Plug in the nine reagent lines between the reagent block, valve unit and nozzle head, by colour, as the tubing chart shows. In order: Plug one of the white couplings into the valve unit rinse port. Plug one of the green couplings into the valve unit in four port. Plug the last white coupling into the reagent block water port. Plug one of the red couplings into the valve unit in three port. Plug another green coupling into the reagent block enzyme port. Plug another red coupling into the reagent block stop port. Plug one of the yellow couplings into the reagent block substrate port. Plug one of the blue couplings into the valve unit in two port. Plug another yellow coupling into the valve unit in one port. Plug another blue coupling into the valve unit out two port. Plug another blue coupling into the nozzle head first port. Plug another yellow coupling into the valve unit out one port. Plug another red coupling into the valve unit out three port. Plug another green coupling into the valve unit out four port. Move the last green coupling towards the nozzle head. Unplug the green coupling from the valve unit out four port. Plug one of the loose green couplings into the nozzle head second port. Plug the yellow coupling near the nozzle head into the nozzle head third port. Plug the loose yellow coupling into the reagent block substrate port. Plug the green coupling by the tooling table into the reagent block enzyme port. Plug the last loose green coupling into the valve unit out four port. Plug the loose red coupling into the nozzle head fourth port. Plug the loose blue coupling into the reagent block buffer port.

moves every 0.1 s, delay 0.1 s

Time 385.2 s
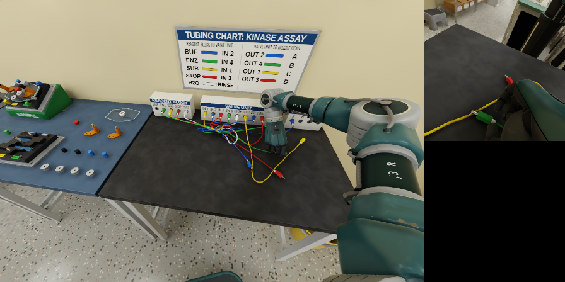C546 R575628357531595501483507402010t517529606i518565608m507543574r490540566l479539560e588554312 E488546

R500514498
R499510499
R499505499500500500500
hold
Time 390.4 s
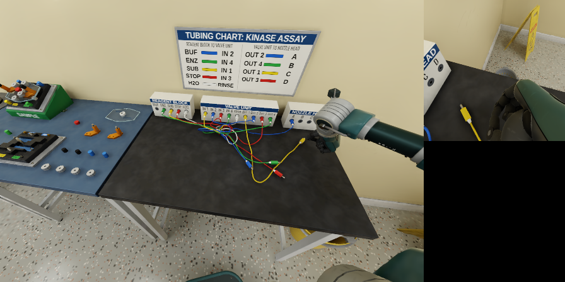C546 R603614360483586548593530479000t518541606i519551607m506543571r490540563l479539557e621554268 E488546

Rm500500497r500500497l500500498
Rm500500497r500500497l500501498
Rm500501498r500501498
Rl500501500
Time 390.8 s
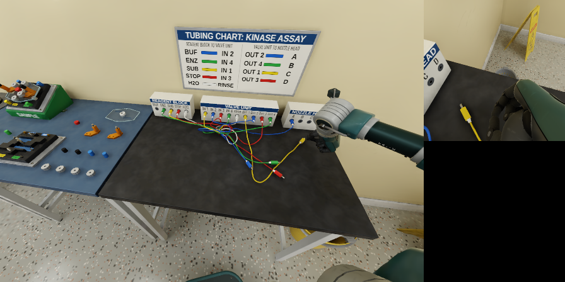C546 R602614360483586548593530479000t517540606i519552608m506544567r490541560l479540554e621554268 E488546

Rr499501500
Rm500500501
hold
Ri500499499
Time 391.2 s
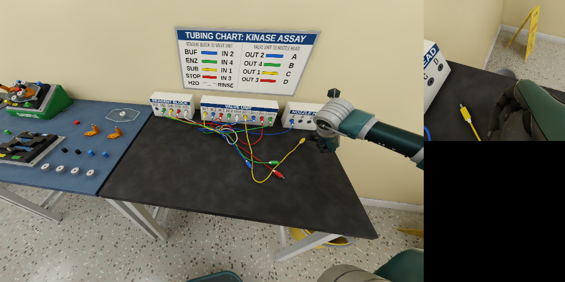C546 R602614360483586548593530479000t517540606i519552608m506544568r490541560l479541554e621554268 E488546

hold
hold
Rt500501499
hold
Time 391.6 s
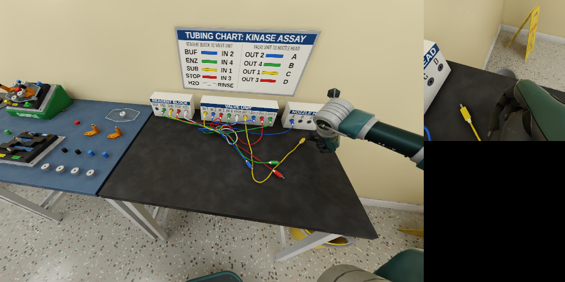C546 R602614360483586548593530479000t517540606i519552607m506544568r490541560l479541554e621554268 E488546

hold
hold
Rt500502499
hold
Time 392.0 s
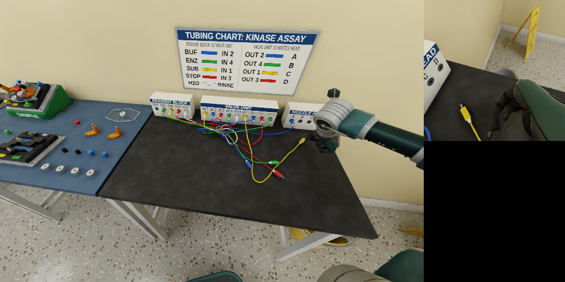C546 R602614360483586548593530479000t517540606i519552607m506544568r490541560l479541554e621554268 E488546

hold
hold
hold
hold
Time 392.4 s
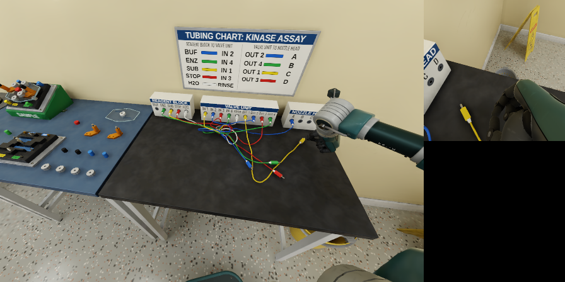C546 R602614360483586548593530479000t517540606i519552607m506544568r490541560l479541554e621554268 E488546

hold
R489494496499508499500
R476489493498517498500t500500499i500501500m500500501r500500501l501499501
R461487491496525496500t500494501i499507500m500499503r500499503l501499502
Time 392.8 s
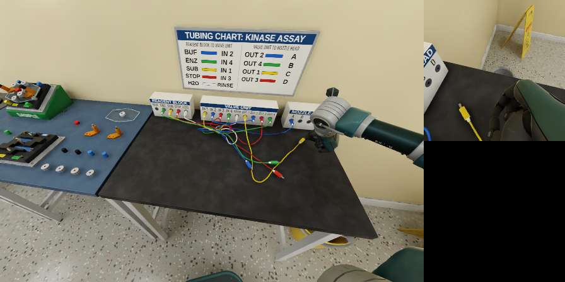C546 R598612359490587549590529468000t517540606i519552607m506544568r490541560l479540555e619552273 E488546

R452489488494532496500t501490501i499512501m500500505r500498504l501498503
R447493487493537497500t500489502i498511501m500500505l500499503e462478558
R446499486492539498500t500493501i499507500m500500502r500500502
R445506486491540499500t500498499m500500502r500500502
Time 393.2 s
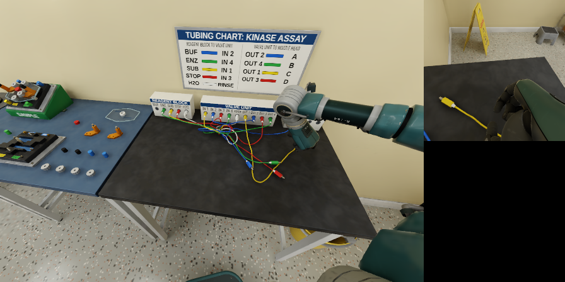C546 R579609353517591539564520425010t517529607i517565608m506544574r490540564l479539558e605544296 E488546

R445513485491540500500t500500499m500500501l500500501
R448519486492537501500r500500501
R454522487493533502500
R465520490494526502500i500499500
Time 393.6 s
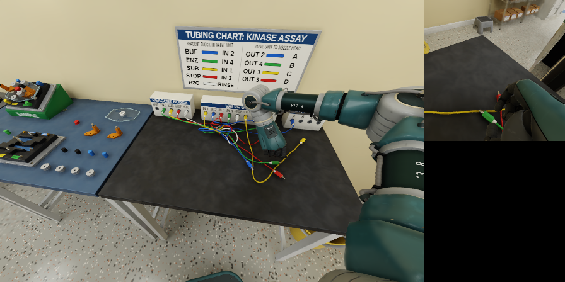C546 R558616347531594514516510402011t517529606i517566608m506544574r490540566l478539559e590547310 E488546

R476514493496518502500
R487508496498509502500
R495502497500503501500
hold
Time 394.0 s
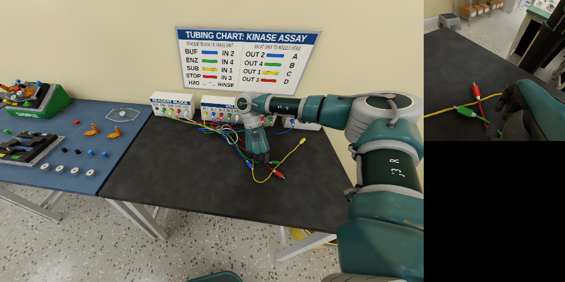C546 R552621345531595506499506400010t517529606i517565608m506544574r490540566l478539559e586550313 E488546

R499499499
hold
hold
hold
R499500499
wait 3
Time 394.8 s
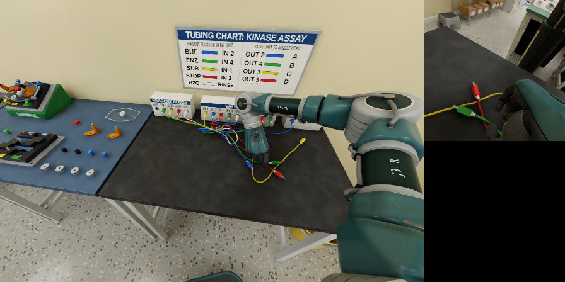C546 R552621345531595506499507400010t517529606i517565608m506544574r490540566l478539559e586550313 E488546

R513502499494498500500
R526507499488496500500e497500502
R529514499487495500500e494501504
R522517499489496499500e492506505
